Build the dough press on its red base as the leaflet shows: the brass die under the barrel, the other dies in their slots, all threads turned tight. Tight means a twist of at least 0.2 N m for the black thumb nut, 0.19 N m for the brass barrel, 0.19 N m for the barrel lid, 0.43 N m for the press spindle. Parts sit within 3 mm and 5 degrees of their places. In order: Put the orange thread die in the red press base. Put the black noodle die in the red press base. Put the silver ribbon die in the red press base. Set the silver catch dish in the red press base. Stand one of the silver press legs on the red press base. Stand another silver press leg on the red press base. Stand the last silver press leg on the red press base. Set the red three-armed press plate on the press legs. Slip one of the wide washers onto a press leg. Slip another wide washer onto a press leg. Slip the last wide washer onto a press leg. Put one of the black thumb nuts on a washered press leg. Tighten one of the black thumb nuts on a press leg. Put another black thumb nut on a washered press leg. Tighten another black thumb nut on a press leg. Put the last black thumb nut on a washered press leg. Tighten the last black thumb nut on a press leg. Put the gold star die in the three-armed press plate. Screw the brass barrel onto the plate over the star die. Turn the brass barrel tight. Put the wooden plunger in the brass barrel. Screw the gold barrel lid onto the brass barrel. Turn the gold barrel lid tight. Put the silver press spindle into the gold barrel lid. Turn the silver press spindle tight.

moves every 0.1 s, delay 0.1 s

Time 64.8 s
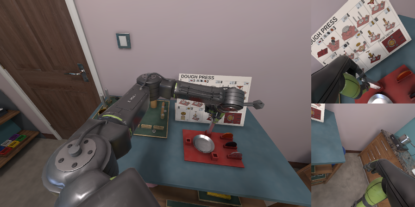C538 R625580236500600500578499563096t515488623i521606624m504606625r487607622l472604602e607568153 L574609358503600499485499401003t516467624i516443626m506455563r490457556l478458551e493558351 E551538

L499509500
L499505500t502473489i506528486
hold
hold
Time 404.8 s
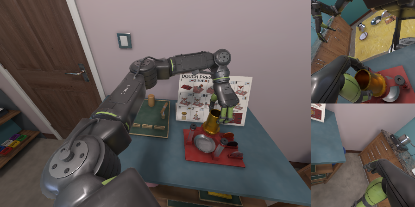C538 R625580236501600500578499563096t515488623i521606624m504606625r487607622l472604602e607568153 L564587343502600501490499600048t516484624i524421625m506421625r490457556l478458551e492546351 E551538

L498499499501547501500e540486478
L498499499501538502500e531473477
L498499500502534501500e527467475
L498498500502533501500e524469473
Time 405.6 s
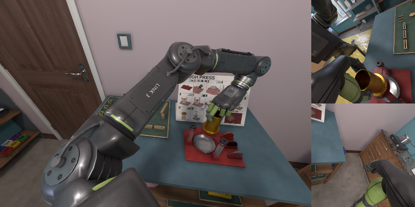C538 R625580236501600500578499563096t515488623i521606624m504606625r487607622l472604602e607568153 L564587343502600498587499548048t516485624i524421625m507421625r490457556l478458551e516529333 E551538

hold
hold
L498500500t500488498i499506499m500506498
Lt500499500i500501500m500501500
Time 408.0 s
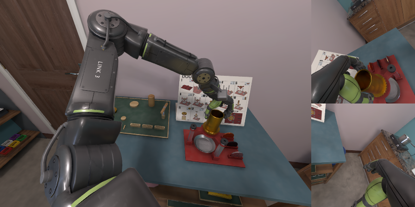C538 R625580236501600500578499563096t515488623i521606624m504606625r487607622l472604602e607568153 L564587343500600500402500481064t515493624i524414625m507414625r490459566l478460560e469513342 E551538

L499499499500470500500e511494495
L499499500500468500500e513502501
L499500500500458500500e521511506
L500499500500449499500e532519509
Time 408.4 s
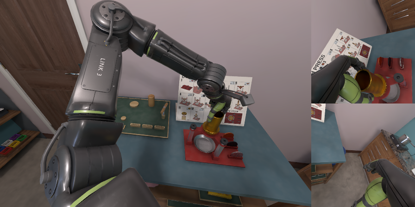C538 R625580236501600500578499563096t515488623i521606624m504606625r487607622l472604602e607568153 L564587343499600500423500437064t515493624i524414625m507414625r490459566l478460560e474509340 E551538

L500499500500445499500e542521506
L499499500500443500500
L499500499500442501500
L499500498500443501500
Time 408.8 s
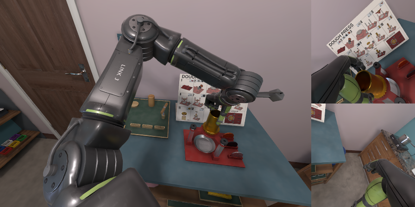C538 R625581236501600500578499563096t515488623i521606624m504606625r487607622l472604602e607568153 L564587343501600500495500400064t515493624i524414625m507414625r490459566l478460560e490515341 E551538

L498500499500452500500
L498499500500463500500e526505488
L498499500499479500500
hold
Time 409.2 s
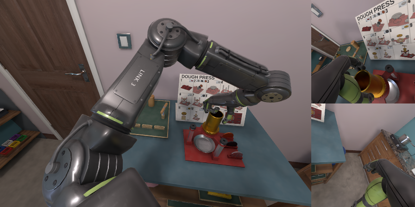C538 R625581236500600500578499563096t515488623i521606624m504606625r487607622l472604602e607568153 L564587343500600501557501418064t515493624i524414625m507414625r490459566l478460560e505517334 E551538

hold
hold
L499500500500500500500t500494500i500506500m500506500
Lt500488500i500512500m500512500
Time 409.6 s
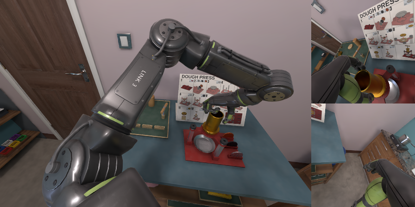C538 R625580236501600500578499563096t515488623i521606624m504606625r487607622l472604602e607568153 L564587343500600500559500419063t515492624i524414625m507414625r490459566l478460560e507517334 E551538

Lt500499500i500501500m500501500
Lt500494500i499502500m500502500r500500499l501500499
Lt501486498i499504499m500505498r500500497l501500498
L498499500500502500500t501477496i499511499m499511498l501500497
L498499500500512500500r500500497
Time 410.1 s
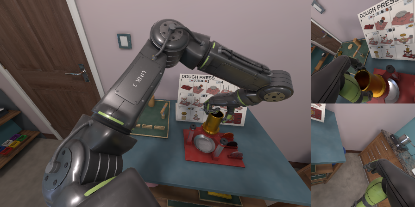C538 R625580236500600500578499563096t515488623i521606624m504606625r487607622l472604602e607568153 L564587343500600500559500419051t515486625i524420625m506420625r490459565l479460559e507518334 E551538

L498499501500525500500t501478496i499512499m500512498r500500497l500500498
L498499501500540500500l500500498
L498499501500552500500r500500497l500500498e461496516
L498499501500557500500r500500497l500499498
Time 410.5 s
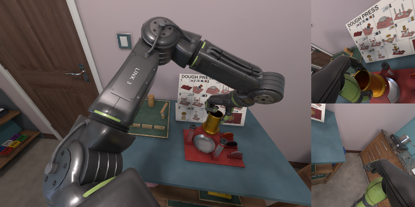C538 R625581236500600500578499563096t515488623i521606624m504606625r487607622l472604602e607568153 L564588343500600500526500403048t516485624i524422626m506421625r490459561l479460556e500516337 E551538

L498499500500558500500e449509521
L498499500499557500500i499510498r500499497l500499498
L498499500499555500500e452520517
L498498501500549499500
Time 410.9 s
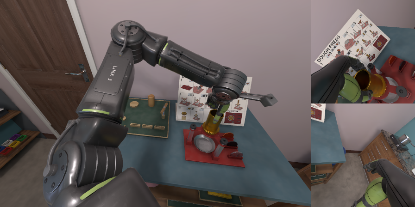C538 R625580236500600500578499563096t515488623i521606624m504606625r487607622l472604602e607568153 L564588343499600500443499418048t516485625i524422626m506421625r490459558l479459553e479520346 E551538

L498498501500543499500t499477496r499499499l500499498
L499498501499541499500
L499498501499539499500
L499498501500537499500e496526508
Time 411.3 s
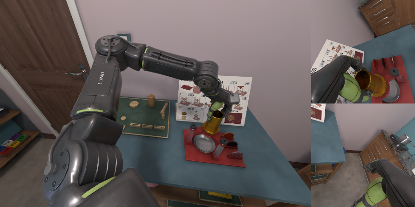C538 R625580236500600500578499563096t515488623i521606624m504606625r487607622l472604602e607568153 L564588342499600500404499473048t516485625i524422625m506421625r490458556l478458551e466529350 E551538

L499499501500537500500
L499499502499539500500
L499499501499542500500
L499499501499545500500t498478495r500499499
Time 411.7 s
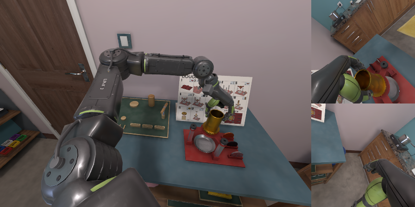C538 R625580236501600500578499563096t515488623i521606624m504606625r487607622l472604602e607568153 L564588342499600501405499530048t516485625i524422625m506421625r490458556l478458551e467538353 E551538

L500499501499550501500
L500499501499556501500e549508495
L500499501499558500500
L500499500500558500500
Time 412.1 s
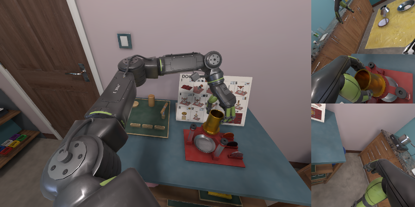C538 R625580236501600500578499563096t515488623i521606624m504606625r487607622l472604602e607568153 L564588343500600501451499587048t516484624i524421625m506420625r490457556l478458550e482544353 E551538

L500499500500558501500e559501479
L499499500500555501500e552493476
L499499499500545501500e539481476
L499499499500535501500e530471476
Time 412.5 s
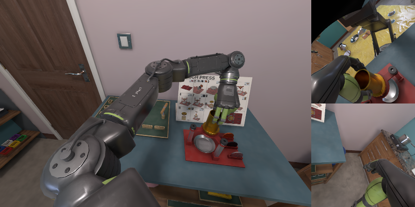C538 R625580236501600500578499563096t515488623i521606624m504606625r487607622l472604602e607568153 L564588343501600500535500594048t515484624i524421625m506420625r490457556l478458550e505544346 E551538

L499499499501531501500e526468474
L499499499501531500500e523473475
L499498499500533500500e519479476
L499498500500528501500
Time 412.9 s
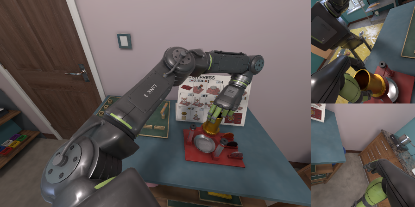C538 R625580236500600500578500563096t515488623i521606624m504606625r487607622l472604602e607568153 L564588343500600500576500565048t515484624i524421625m506420625r490457556l478458550e515532335 E551538

L499498499500514501500
hold
hold
hold
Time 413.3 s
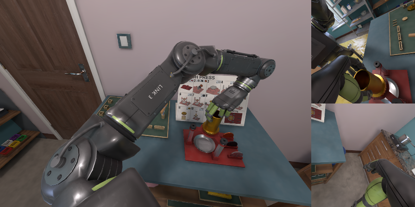C538 R625580236500600500578499563096t515488623i521606624m504606625r487607622l472604602e607568153 L563588343499600500590501544048t515484624i524421625m506420625r490457556l478458550e518529332 E551538

hold
Lt500483497i499509499m500510498
Lt500493500i499503500m500504500
Lt500501500i500499500m500499500
L498499500500499499500t500503500i500497500m500497500
L499499500500488499500t500504500i500495500m500495500
L499499500500475500500t500507500i500493500m500493500r500501502l500501501
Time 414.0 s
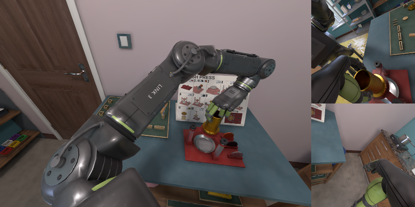C538 R625580236500600500578499563096t515488623i521606624m504606625r487607622l472604602e607568153 L564587343500600500588500547054t515487624i524419625m506418626r490457556l478458550e518529332 E551538

L498500500500460500500i499495500m500497500r500502506l501502505e483518521
L497501501500448500500t500503500i499498500r500501505l500502504
L497500502500443499500r500501503l501501506e459511530
L497498500500443499500i500501500r500502503e451511530
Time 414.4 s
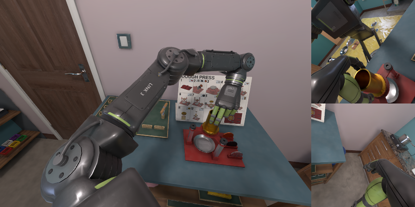C538 R625580236500600500578500563096t515488623i521606624m504606625r487607622l472604602e607568153 L564588343500600501542500591064t515493625i524413625m506414626r490459561l478460555e510534340 E551538

L498498499500443499500t500499500r500502504l501501504e445510526
L499499500500442499500r500501503l500500502
L499498500500442499500r500500502
L498498499500443499500r500499501e449488505
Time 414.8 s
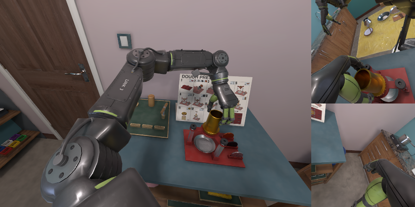C538 R625580236500600500578499563096t515488623i521606624m504606625r487607622l472604602e607568152 L564588343499600501457499590063t515492625i524414625m506414626r490461564l479461559e488537350 E551538

L499498499500448498500r500499501
L499499499500453498500r500499501e469478494
L499499499500457499500
L499498499500462499500
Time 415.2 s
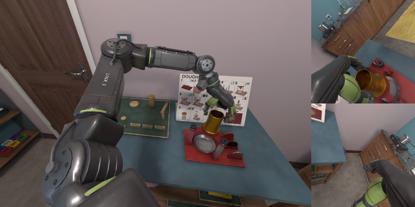C538 R625580236501600500578499563096t515488623i521606624m504606625r487607622l472604602e607568153 L564588343499600500406499535063t515492625i524414625m506414626r490460566l478461559e470530350 E551538

L500499498500465499500e499464483
L499499499500467500500
L499499499500468500500e513464478
L499499499500468500500e513477484
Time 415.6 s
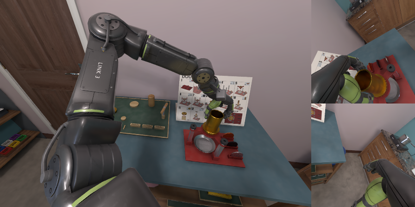C538 R625580236501600500578499563096t515488623i521606624m504606625r487607622l472604602e607568153 L564588343500600500401500483063t515492625i524414625m506414626r490460566l478461559e468515343 E551538

L499499499500468500500e512492494
L499499500500465500500e514503502
L499499501500457500500e522512506
L500499500500450500500e532519508
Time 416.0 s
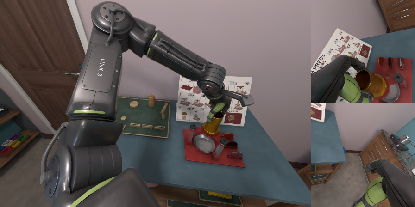C538 R625581236501600500578499563096t515488623i521606624m504606625r487607622l472604602e607568153 L564588343499600500423499436063t515492625i524414625m506414626r490460566l478461559e474510340 E551538

L500499500500445499500e542520505
L500499500500443500500
L499500499500442501500
L499500498500445501500
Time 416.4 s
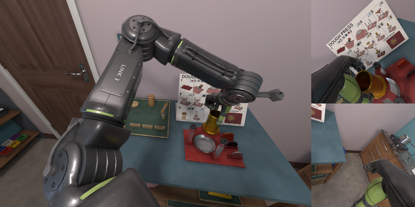C538 R625580236501600500578499563096t515488623i521606624m504606625r487607622l472604602e607568153 L564588343500600500495500400063t515492625i524414625m506414626r490460566l478461559e490516341 E551538

L498500498500453500500e537504484
L498500499500464500500
L498499500500481500500
hold
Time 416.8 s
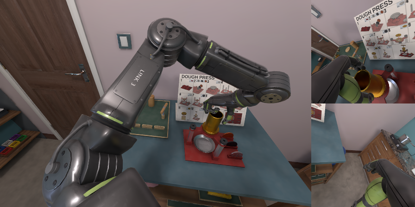C538 R625581236500600500578499563096t515488623i521606624m504606625r487607622l472604602e607568153 L564588343500600501555501417063t515492625i524414625m506414626r490460566l478461559e505517335 E551538

hold
hold
L499500500500500500500t500493500i500507500m500507500
Lt500489500i500512500m500512500
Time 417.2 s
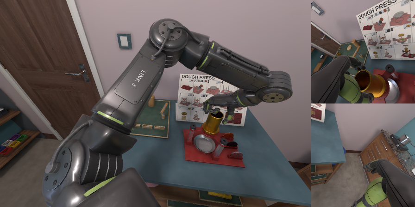C538 R625580236501600500578499563096t515488623i521606624m504606625r487607622l472604602e607568153 L564588343500600501556500417062t515492625i524414625m506414626r490460566l478461559e507517334 E551538

Lt500498500i500501500m500501500
Lt501492499i500503500m500503499r500500499l500500499
Lt501483497i499507499m500507497r500500497l501500497
L498499500500502500500t501478496i499510498m500510497
L498499501500512500500i499510499r500500497
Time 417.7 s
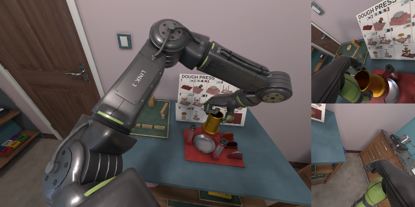C538 R625581236500600500578499563096t515488623i521606624m504606625r487607622l472604602e607568153 L564588343500600501556500417050t515486624i524421625m506420625r490460565l479461558e507518334 E551538

L498498501499525500500t501478496i499512499m500512498r500500497l500500498
L498498501499540500500l500500498e472494511
L498498501500552500500t501478496r500500497l500499498
L498499500500557500500m500510498r500500497l501499498e453503520
